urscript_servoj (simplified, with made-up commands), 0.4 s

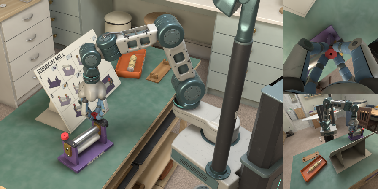R joints -12 -49 14 97 -1 69 -137, 403 366 138, -1 0 -100, -95 -32 1, 21, tips 0 -19 157, 20 0 157, 0 21 158, -20 0 157. Torso joints 510. Base. Camera -579 1028 1090, 59 -55 -59, -67 -74 2
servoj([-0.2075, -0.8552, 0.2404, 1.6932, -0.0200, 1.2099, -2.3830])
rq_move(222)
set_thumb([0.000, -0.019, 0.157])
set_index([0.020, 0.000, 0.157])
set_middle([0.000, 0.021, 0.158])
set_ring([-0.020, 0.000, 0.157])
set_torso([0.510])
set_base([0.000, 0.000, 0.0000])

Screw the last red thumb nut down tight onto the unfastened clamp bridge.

servoj([-0.3021, -0.7358, 0.2065, 1.7395, -0.0145, 1.2045, -1.4789])
rq_move(246)
set_thumb([0.000, -0.006, 0.151])
set_index([0.003, 0.000, 0.148])
set_middle([0.000, 0.001, 0.147])
set_ring([-0.003, 0.000, 0.148])
set_base([0.000, 0.000, -0.0001])
